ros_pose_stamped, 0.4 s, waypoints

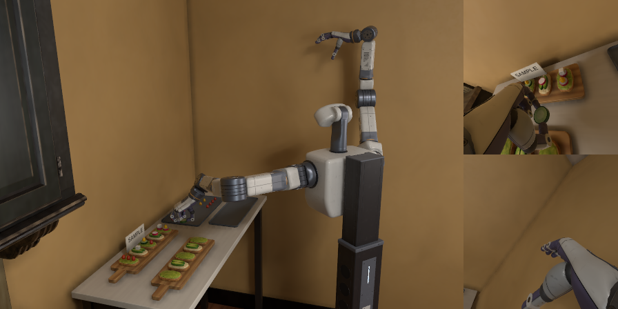R 376 -179 868, 58 37 -72, 63 36 69, 96, tips 15 -12 123, 21 106 124, 4 106 125, -13 107 122, -28 104 102. L 363 642 99, 1 0 -100, -32 -95 0, 17, tips 17 -24 106, 18 -67 107, 6 -44 65, -10 -42 57, -22 -41 52. Base. Camera -1286 1208 871, 86 -44 -25, -45 -89 -2
right_pose: {position: {x: 0.3761, y: -0.1788, z: 0.8675}, orientation: {x: 0.460, y: 0.807, z: 0.329, w: 0.171}}
right_gripper: {position: 0.0960}
right_thumb: {thumb_x: 0.0149, thumb_y: -0.0120, thumb_z: 0.1231}
right_index: {index_x: 0.0211, index_y: 0.1056, index_z: 0.1242}
right_middle: {middle_x: 0.0039, middle_y: 0.1063, middle_z: 0.1253}
right_ring: {ring_x: -0.0125, ring_y: 0.1067, ring_z: 0.1216}
right_little: {little_x: -0.0281, little_y: 0.1044, little_z: 0.1022}
left_pose: {position: {x: 0.3633, y: 0.6421, z: 0.0991}, orientation: {x: -0.987, y: 0.160, z: -0.004, w: 0.000}}
left_gripper: {position: 0.0169}
left_thumb: {thumb_x: 0.0167, thumb_y: -0.0239, thumb_z: 0.1061}
left_index: {index_x: 0.0175, index_y: -0.0671, index_z: 0.1074}
left_middle: {middle_x: 0.0065, middle_y: -0.0444, middle_z: 0.0646}
left_ring: {ring_x: -0.0098, ring_y: -0.0419, ring_z: 0.0573}
left_little: {little_x: -0.0217, little_y: -0.0410, little_z: 0.0524}
base: {forward: 0.0000, left: 0.0000, turn_left: 0.000}

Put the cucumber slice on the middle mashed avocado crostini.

right_pose: {position: {x: 0.3759, y: -0.1791, z: 0.8672}, orientation: {x: 0.460, y: 0.807, z: 0.329, w: 0.172}}
left_pose: {position: {x: 0.2111, y: 0.7050, z: 0.0766}, orientation: {x: -1.000, y: 0.013, z: -0.002, w: 0.000}}
left_gripper: {position: 0.0131}
left_thumb: {thumb_x: 0.0165, thumb_y: -0.0253, thumb_z: 0.1052}
left_index: {index_x: 0.0174, index_y: -0.0642, index_z: 0.1063}
left_middle: {middle_x: 0.0065, middle_y: -0.0439, middle_z: 0.0650}
left_ring: {ring_x: -0.0099, ring_y: -0.0416, ring_z: 0.0574}
left_little: {little_x: -0.0214, little_y: -0.0410, little_z: 0.0524}
base: {forward: 0.0001, left: 0.0000, turn_left: 0.000}
